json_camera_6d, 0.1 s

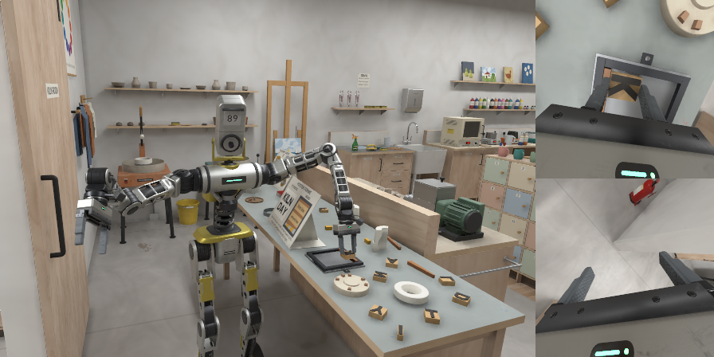R -496 188 1039, 8 91 -40, -10 -39 -92, 110. L 355 319 1633, 7 100 -1, -94 6 -34, 49. Base. Camera 745, 2 -97 -23
{"right": {"position": [-0.496, 0.188, 1.039], "rotation": [0.991, -0.118, -0.062, -0.104, -0.388, -0.916], "gripper": 0.110}, "left": {"position": [0.355, 0.319, 1.633], "rotation": [0.343, -0.034, -0.939, -0.937, 0.057, -0.344], "gripper": 0.049}, "base": [0.000, 0.000, 0.000]}

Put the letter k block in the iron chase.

{"right": {"position": [-0.496, 0.188, 1.039], "rotation": [0.991, -0.118, -0.062, -0.104, -0.388, -0.916], "gripper": 0.110}, "left": {"position": [0.355, 0.333, 1.635], "rotation": [0.335, -0.034, -0.942, -0.940, 0.055, -0.336], "gripper": 0.040}, "base": [0.000, 0.000, 0.000]}
